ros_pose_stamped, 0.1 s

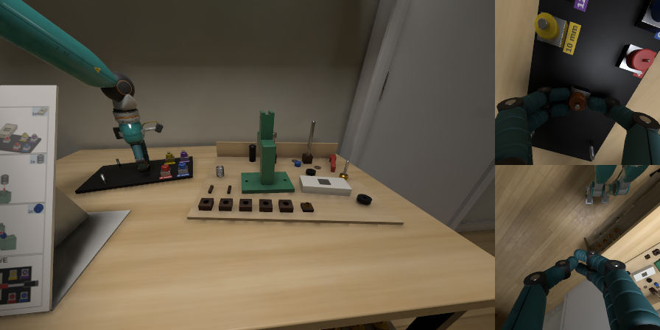R 332 -272 336, 0 1 -100, 0 100 1, 0, tips 0 -7 145, 12 3 146, -12 3 146. L 363 615 26, 3 4 -100, -37 -93 -5, 22, tips 0 22 129, 12 -18 131, -12 -17 130. Base. Head 37 26. Camera 181 55 266, 72 54 -44, 60 -80 0
right_pose: {position: {x: 0.3320, y: -0.2722, z: 0.3360}, orientation: {x: -0.001, y: 1.000, z: 0.003, w: 0.000}}
right_gripper: {position: 0.0000}
right_thumb: {thumb_x: 0.0000, thumb_y: -0.0072, thumb_z: 0.1449}
right_index: {index_x: 0.0115, index_y: 0.0030, index_z: 0.1462}
right_middle: {middle_x: -0.0115, middle_y: 0.0030, middle_z: 0.1462}
left_pose: {position: {x: 0.3633, y: 0.6153, z: 0.0262}, orientation: {x: -0.982, y: 0.187, z: -0.011, w: 0.021}}
left_gripper: {position: 0.0222}
left_thumb: {thumb_x: 0.0000, thumb_y: 0.0216, thumb_z: 0.1290}
left_index: {index_x: 0.0115, index_y: -0.0182, index_z: 0.1310}
left_middle: {middle_x: -0.0115, middle_y: -0.0174, middle_z: 0.1304}
base: {forward: 0.0000, left: 0.0000, turn_left: 0.000}
head: {pan: 0.644, tilt: 0.454}

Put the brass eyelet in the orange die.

right_pose: {position: {x: 0.3319, y: -0.2721, z: 0.3362}, orientation: {x: -0.001, y: 1.000, z: 0.003, w: 0.000}}
right_thumb: {thumb_x: 0.0000, thumb_y: -0.0062, thumb_z: 0.1445}
right_index: {index_x: 0.0115, index_y: 0.0016, index_z: 0.1457}
right_middle: {middle_x: -0.0115, middle_y: 0.0016, middle_z: 0.1457}
left_pose: {position: {x: 0.3632, y: 0.6153, z: 0.0262}, orientation: {x: -0.982, y: 0.187, z: -0.011, w: 0.021}}
left_gripper: {position: 0.0239}
left_thumb: {thumb_x: 0.0000, thumb_y: 0.0208, thumb_z: 0.1295}
left_index: {index_x: 0.0115, index_y: -0.0202, index_z: 0.1309}
left_middle: {middle_x: -0.0115, middle_y: -0.0207, middle_z: 0.1304}
base: {forward: 0.0000, left: 0.0001, turn_left: 0.000}
